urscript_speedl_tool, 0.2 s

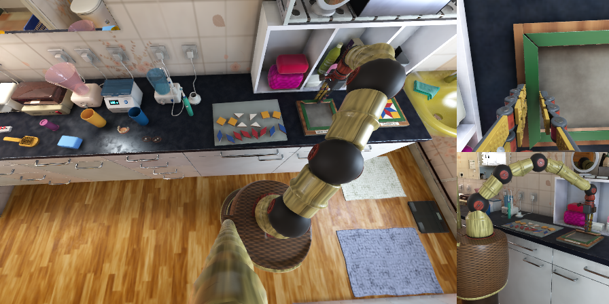R 555 754 635, 0 100 0, 7 0 -100, 20. Camera 812, 0 93 36, 100 0 0

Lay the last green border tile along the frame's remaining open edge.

speedl(in_tool([0.001, 0.000, 0.026, 0.00, 0.00, 0.00]), a=5)
rq_move(223)
